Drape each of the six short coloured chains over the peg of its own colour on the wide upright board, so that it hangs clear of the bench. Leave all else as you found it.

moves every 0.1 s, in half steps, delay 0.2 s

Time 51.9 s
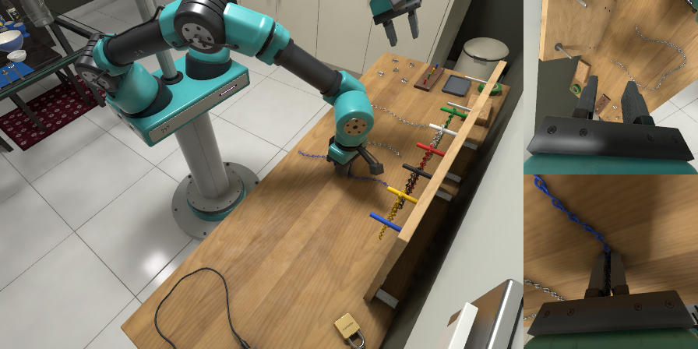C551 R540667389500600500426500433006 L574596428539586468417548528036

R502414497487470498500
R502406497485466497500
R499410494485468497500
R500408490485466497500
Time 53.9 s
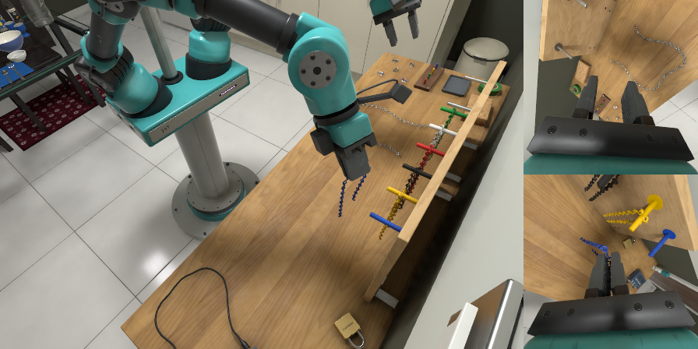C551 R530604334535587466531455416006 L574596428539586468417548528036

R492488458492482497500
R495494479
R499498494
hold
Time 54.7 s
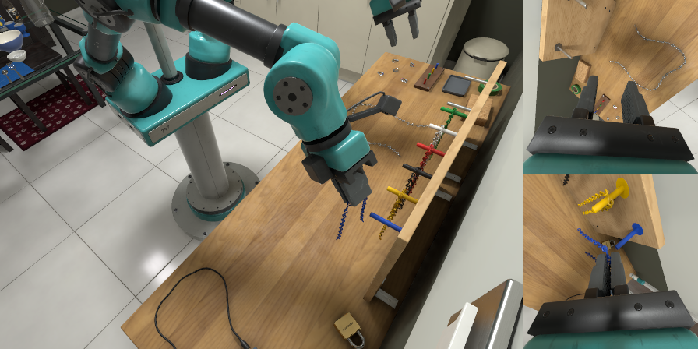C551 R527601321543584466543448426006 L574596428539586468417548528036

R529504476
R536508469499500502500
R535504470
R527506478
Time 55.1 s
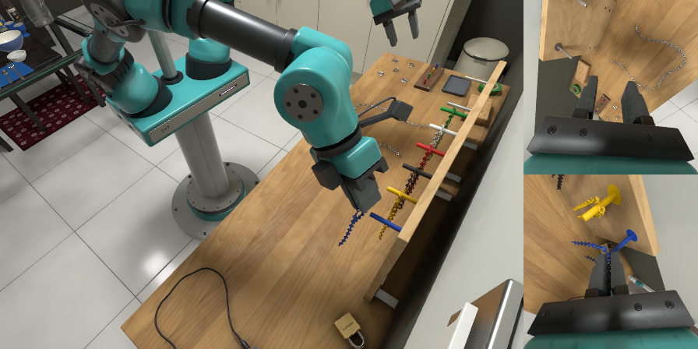C551 R531601318542584466543448426006 L574596428539586468417548528036

R518504484
R510502492
hold
R500500500
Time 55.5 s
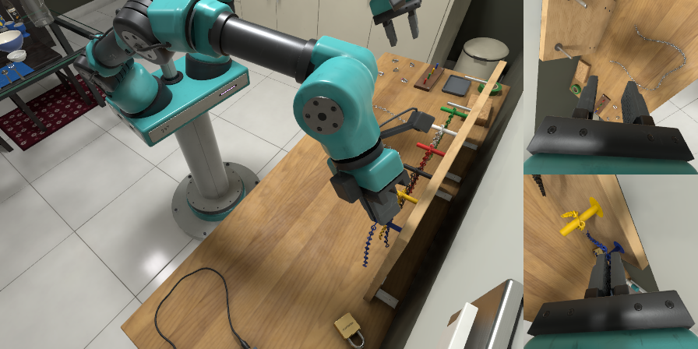C551 R536602314542584466543448426006 L574596428539586468417548528036

hold
R500500500500500500510
R500500500
hold
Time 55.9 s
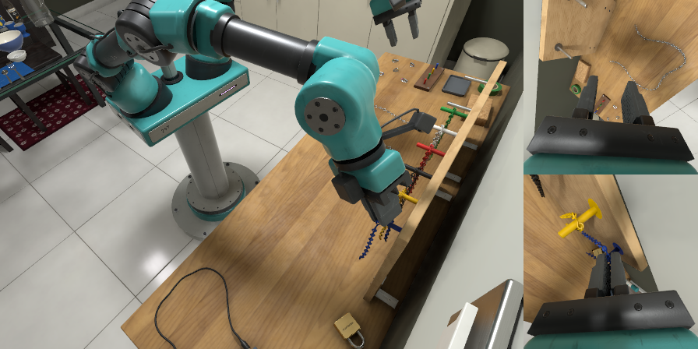C551 R537602313542584466543448426006 L574596428539586468417548528036

hold
hold
hold
hold
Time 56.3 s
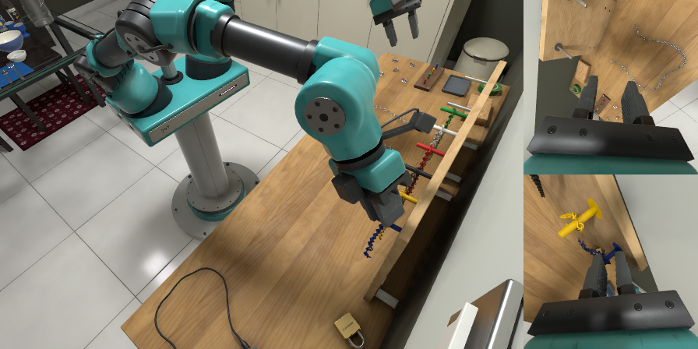C551 R537602313542584466543448426016 L574596428539586468417548528036

R481490514500500500540
R460480531500500500540
R436470541500500500540
R420476547
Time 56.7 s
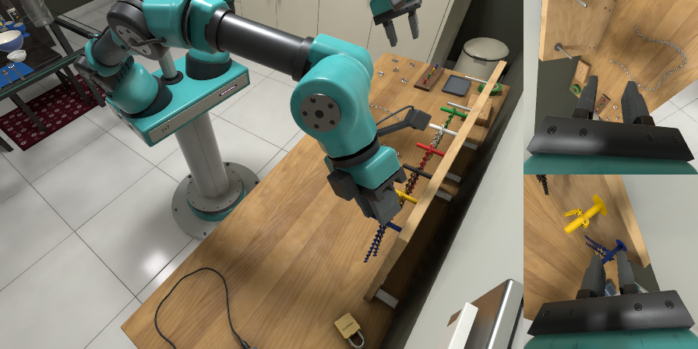C551 R534601316542584465543448426024 L574596428539586468417548528036

R407476543
R406486538
R403492528
R406498521
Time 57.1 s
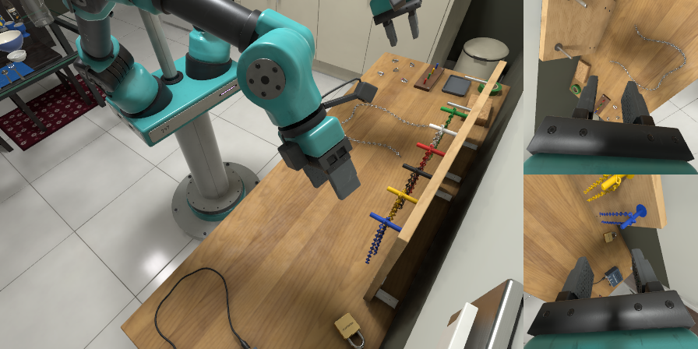C551 R516596325542584465543448426060 L574596428539586468417548528036

R424500516
R449500511
R473502504
hold
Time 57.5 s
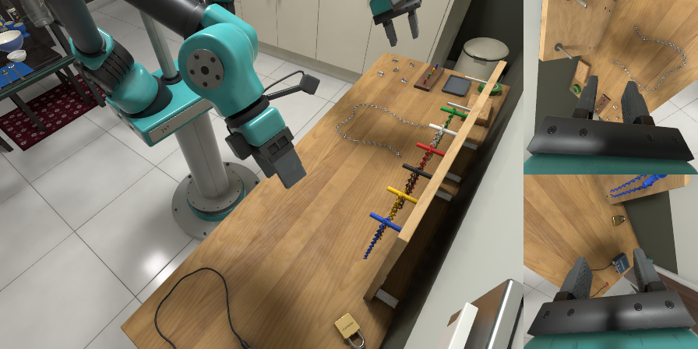C551 R498595330542584465543448426060 L574596428539586468417548528036

R500500500
hold
hold
hold
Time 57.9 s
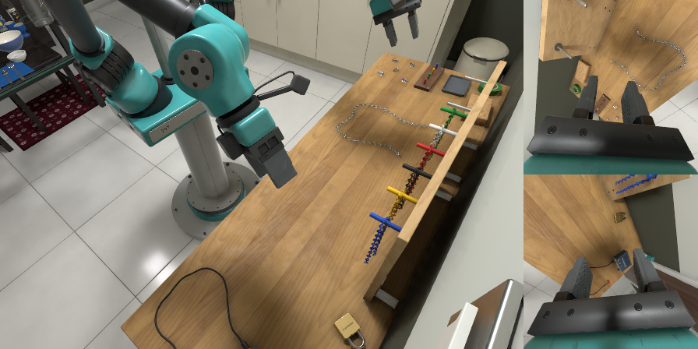C551 R496595330542584466543448426060 L574596428539586468417548528036

hold
hold
hold
hold
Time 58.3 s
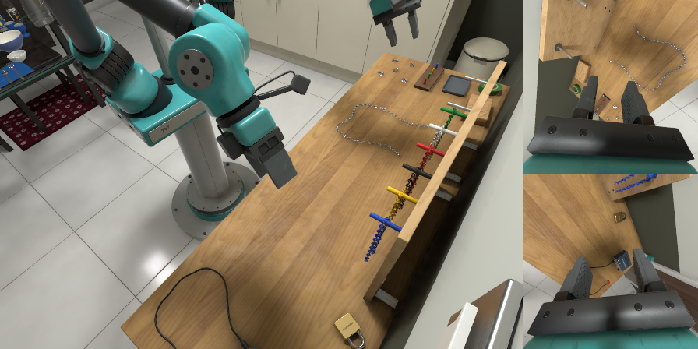C551 R496595330542584466543448426060 L574596428539586468417548528036

hold
hold
hold
hold
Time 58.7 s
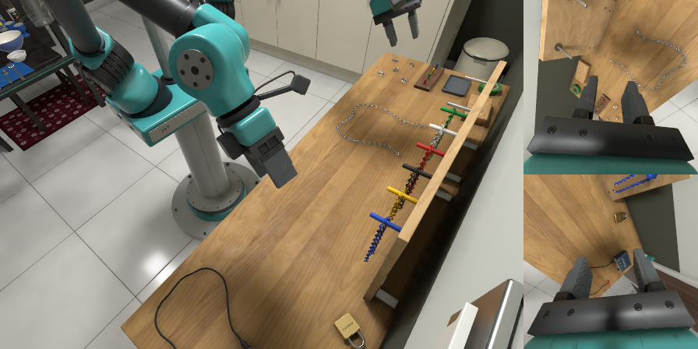C551 R496595330542584466543448426060 L574596428539586468417548528036

hold
hold
hold
hold
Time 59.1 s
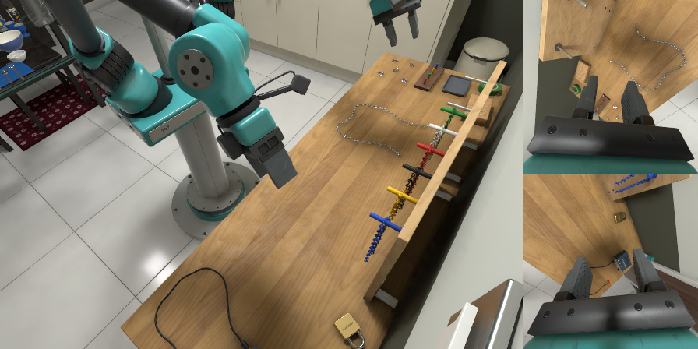C551 R496595330542584466543448426060 L574596428539586468417548528036

done
